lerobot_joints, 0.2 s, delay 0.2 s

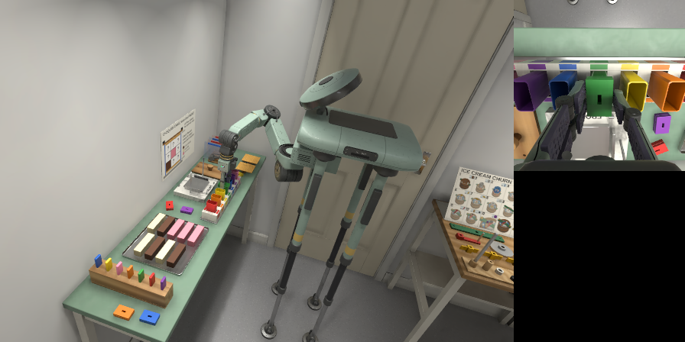R joints 64 109 -74 139 -66 86 78, 516 54 103, 0 0 -100, 2 100 0, 35. Torso joints 617. Base. Camera 173 1206 947, 14 -84 -53, -96 -25 14
{"j1.pos": 64.1, "j2.pos": 108.7, "j3.pos": -73.7, "j4.pos": 139.3, "j5.pos": -65.7, "j6.pos": 86.0, "j7.pos": 78.1, "grip.pos": 30, "t1.pos": 616.7, "forward.pos": 0.0, "left.pos": 0.0, "turn_left.pos": 0.0}

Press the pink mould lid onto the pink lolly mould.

{"j1.pos": 64.4, "j2.pos": 108.9, "j3.pos": -73.0, "j4.pos": 139.2, "j5.pos": -65.1, "j6.pos": 86.4, "j7.pos": 77.9, "grip.pos": 40, "t1.pos": 617.4, "forward.pos": -0.1, "left.pos": 0.2, "turn_left.pos": 0.0}
